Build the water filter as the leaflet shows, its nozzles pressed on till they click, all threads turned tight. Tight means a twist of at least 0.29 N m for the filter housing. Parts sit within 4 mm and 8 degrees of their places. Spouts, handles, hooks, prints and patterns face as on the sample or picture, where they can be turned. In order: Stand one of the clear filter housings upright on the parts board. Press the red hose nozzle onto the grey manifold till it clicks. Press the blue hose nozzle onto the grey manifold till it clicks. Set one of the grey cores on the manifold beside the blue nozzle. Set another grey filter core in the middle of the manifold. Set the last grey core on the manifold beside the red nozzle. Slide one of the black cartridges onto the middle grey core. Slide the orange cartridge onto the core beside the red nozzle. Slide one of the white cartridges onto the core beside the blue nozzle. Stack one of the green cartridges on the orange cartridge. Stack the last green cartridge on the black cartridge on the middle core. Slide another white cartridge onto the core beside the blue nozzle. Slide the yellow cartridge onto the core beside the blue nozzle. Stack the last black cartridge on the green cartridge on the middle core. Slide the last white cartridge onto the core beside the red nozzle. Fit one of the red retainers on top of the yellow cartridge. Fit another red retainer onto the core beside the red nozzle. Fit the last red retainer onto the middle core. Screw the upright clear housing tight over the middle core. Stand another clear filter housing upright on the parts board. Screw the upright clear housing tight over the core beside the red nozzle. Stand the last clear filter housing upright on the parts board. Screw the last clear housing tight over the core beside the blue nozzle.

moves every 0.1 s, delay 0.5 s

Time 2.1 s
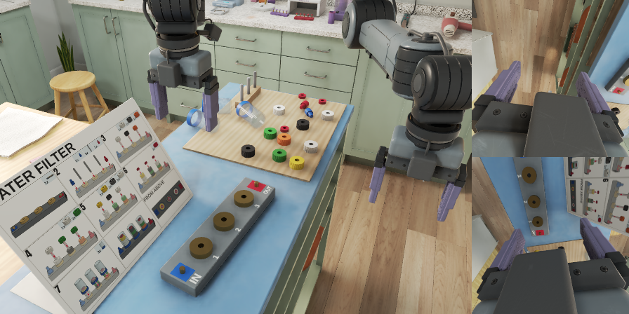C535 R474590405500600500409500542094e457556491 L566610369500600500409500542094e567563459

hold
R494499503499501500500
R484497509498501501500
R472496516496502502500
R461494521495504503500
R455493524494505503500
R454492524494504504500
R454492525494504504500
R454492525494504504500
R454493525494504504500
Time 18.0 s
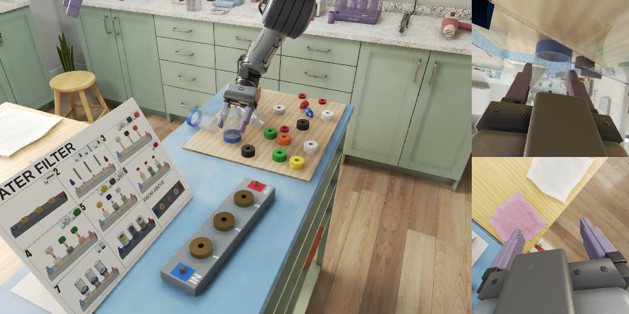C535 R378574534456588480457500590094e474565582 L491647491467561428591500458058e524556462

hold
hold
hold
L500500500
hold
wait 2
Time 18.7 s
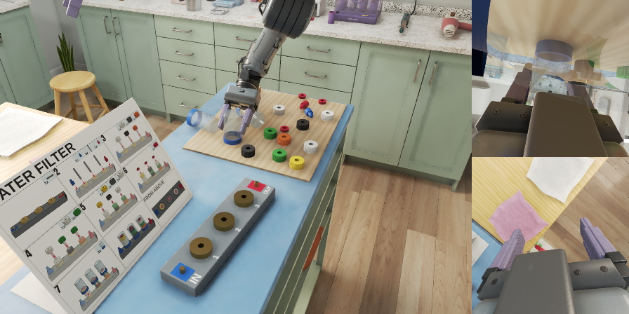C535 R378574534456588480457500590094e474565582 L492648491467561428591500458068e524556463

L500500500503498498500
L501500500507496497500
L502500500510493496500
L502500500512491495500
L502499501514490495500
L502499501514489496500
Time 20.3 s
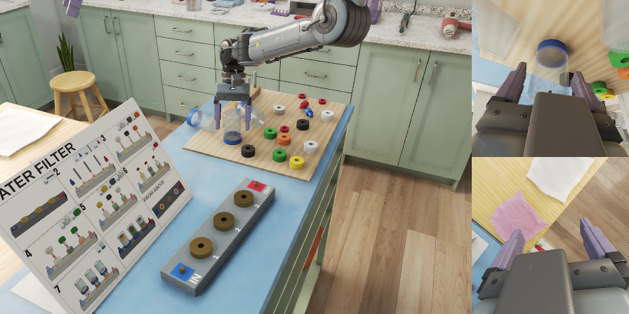C535 R378574534456588480457500590094e474565581 L493647493498594465600500495076e554560454

L498497501511491502500
L499498500507494502500
L500499500504497501500
hold
hold
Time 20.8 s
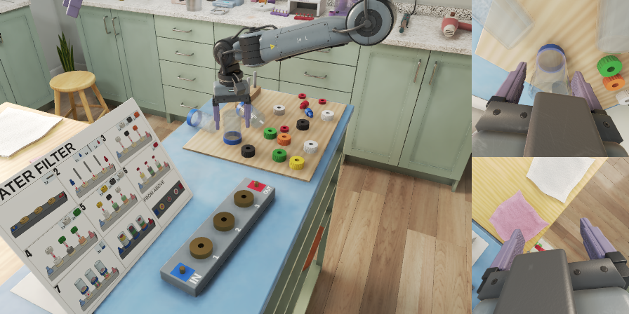C535 R378574534456588480457500590094e474565581 L493646494501600493599499513076e573562470

hold
L500500501499499500500
L500500502499499501470
hold
hold
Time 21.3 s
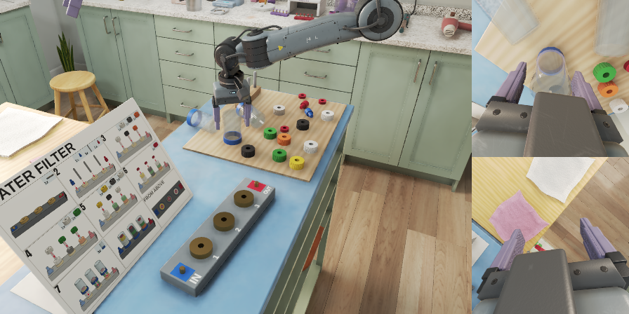C535 R378574534456588480457500590094e474565581 L493645494500600500598500519076e576563476

L500500500
hold
hold
hold
hold
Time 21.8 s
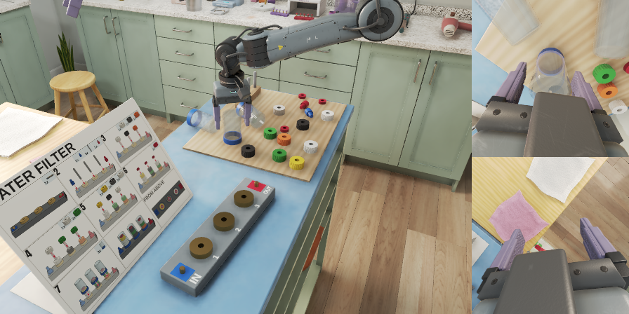C535 R378574534456588480457500590094e474565582 L493645494499600499598501520076e576562475

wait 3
L500490500
L500482500
L501486499
L501494499
L501499500
hold
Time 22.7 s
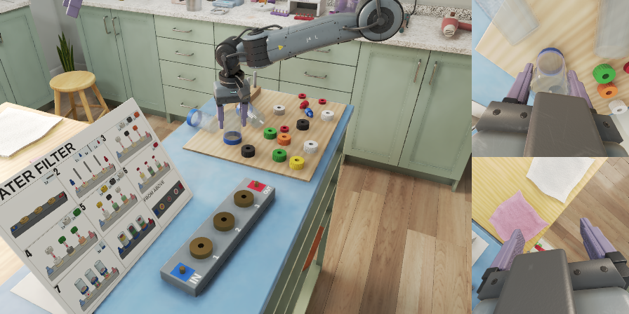C535 R378574534456588480457500590094e474565581 L493645495500600499598501520056e577562475

L500501500
hold
hold
hold
L500507500
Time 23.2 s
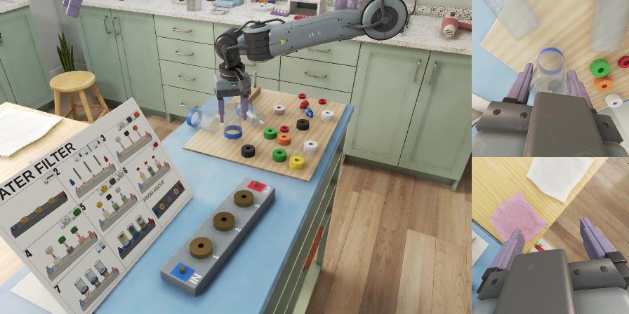C535 R378574534456588480457500590094e474565581 L493640494500600499598501520056e579562475

L500513500500500499500
L500512500
L500508501
L500504500
hold
hold
